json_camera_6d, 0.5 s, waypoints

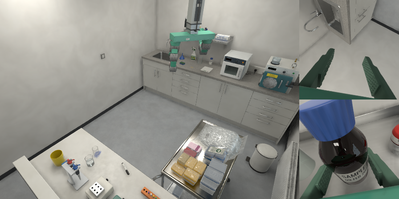R 1025 -1197 3160, 56 -6 82, 79 35 -51, 69. L 340 -775 2899, -24 -3 97, -70 70 -15, 64. Base. Camera 1437, -1 -82 -57
{"right": {"position": [1.025, -1.197, 3.160], "rotation": [0.258, -0.936, -0.240, 0.785, 0.348, -0.512], "gripper": 0.069}, "left": {"position": [0.340, -0.775, 2.899], "rotation": [0.675, 0.713, 0.188, -0.698, 0.700, -0.151], "gripper": 0.064}, "base": [0.000, 0.000, 0.000]}

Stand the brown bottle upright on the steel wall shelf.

{"right": {"position": [1.025, -1.193, 3.163], "rotation": [0.257, -0.936, -0.242, 0.785, 0.348, -0.512], "gripper": 0.059}, "left": {"position": [0.340, -0.776, 2.899], "rotation": [0.675, 0.713, 0.189, -0.698, 0.700, -0.151], "gripper": 0.064}, "base": [0.000, 0.000, 0.000]}
